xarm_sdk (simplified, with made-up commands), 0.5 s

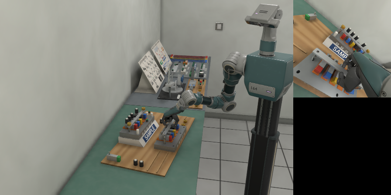R 269 -435 97, -3 -2 -100, 40 -92 1, 6, tips 18 32 106, 18 61 108, 7 45 63, -10 43 56, -22 42 51. Base. Camera 1581 572 959, -69 -62 -38, -67 74 -1
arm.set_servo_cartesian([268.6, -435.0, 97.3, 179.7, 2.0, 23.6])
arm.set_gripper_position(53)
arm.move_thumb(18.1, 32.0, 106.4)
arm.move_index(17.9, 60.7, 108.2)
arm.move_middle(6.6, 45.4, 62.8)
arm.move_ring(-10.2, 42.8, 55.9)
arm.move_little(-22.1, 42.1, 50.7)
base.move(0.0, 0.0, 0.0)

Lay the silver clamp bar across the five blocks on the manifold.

arm.set_servo_cartesian([269.7, -434.6, 89.7, 180.4, 1.8, 24.1])
arm.set_gripper_position(0)
arm.move_thumb(18.0, 40.6, 102.5)
arm.move_index(19.7, 51.2, 102.8)
arm.move_middle(6.6, 45.5, 62.8)
arm.move_ring(-10.6, 42.3, 55.7)
arm.move_little(-21.7, 42.1, 50.6)
